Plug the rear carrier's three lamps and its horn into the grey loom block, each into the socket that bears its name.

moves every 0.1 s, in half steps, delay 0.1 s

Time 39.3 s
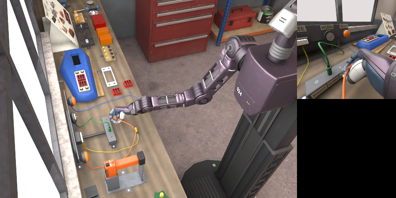C549 R467789463451574454423488562000t519536590i516542591m506538552r491537547l482535542e572750478

R519510514529484487500e499494544
R518512513531484488500
R518512513531484488500
R518510513529482487500
R513508510529484487500t498512493i502488492
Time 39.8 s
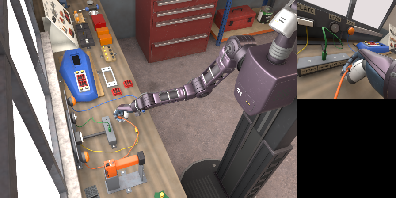C549 R473793467466589470413482546000t519536590i516542591m506538552r491537547l482535542e573749488

R510508506532484486500t498514491i503487490
R508504502525486490500t499516489i504484487
Rt499518487i504482485
R501500498t500520484i505481482
Rt501521483i506480481
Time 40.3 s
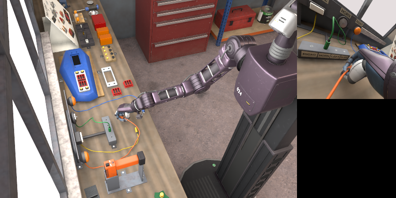C549 R475794469477596485407482532000t519536590i516542592m506538552r491537547l482535542e570747492

hold
hold
Rt499515489i503486488m500501499r500500499l500500499
Rt498510492i502490491m500501498r500501498
Rt498506495i502493495l500500498
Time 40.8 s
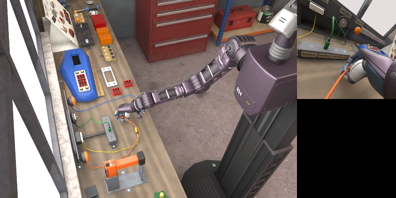C549 R475795469477596485407483532000t519536590i516542592m506538552r491537547l482535542e570747492

Rt497502497i501497497m500501498r500501498
Rt497499499i500501499m499500500r500500499l500501500
Rt497499499m500499503r500499502l500500502
Rm500498505r500499503l501499504
Rr500499504
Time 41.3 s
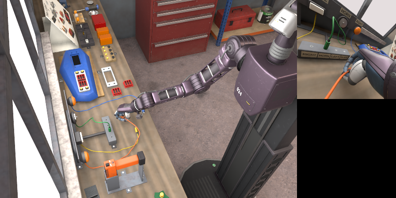C549 R475795469477596485407483532000t516534589i516544591m505538552r492536546l481536542e570747492

Rt499503499i501496498m500499504r500499503l501499503
Rt501513493i503488492
Rt503520486i505482485m500500501
Rt503522484i505481484m500500499r500500499l500500499
Rm500501499r500500498l500500498
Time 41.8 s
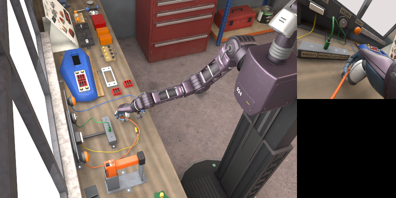C549 R475795469477596485407483532000t516534589i516542590m505537555r492535550l482534545e570747492

Rm500500499
Rt503522483i505481483m500500499r500501498l500501499
Rm500500499l500501499
Rt503522483i505480483
hold
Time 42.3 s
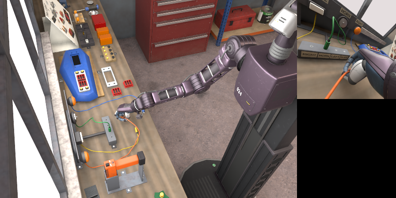C549 R475795469477596485407483532000t516535590i516542591m505538553r492536547l482535543e570747492

Ri505480482
hold
hold
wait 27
R503500499503498499500
R503502502512492496500
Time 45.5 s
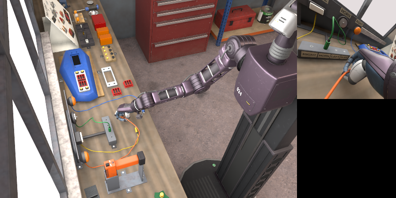C549 R475795469477596485407483532000t516535590i516542591m505538553r492536547l482535543e570747492

R505504503522486490500
R504506505528484489500
R505506503528482489500
R505506503528482489500
R505506503526482488500
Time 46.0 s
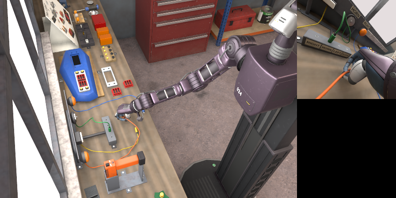C549 R476796471485599502403485517000t516535590i516542591m505538553r492536547l482535543e567746493

R505506503526482488500
R503506502528484489500
R505508503528484489500t502519485i504483485m500500499r499501499l500500499
R505510503525484490500t501515489i503487489m500501498r499501498
R504514500521486492500t500510493i502491493l500501498
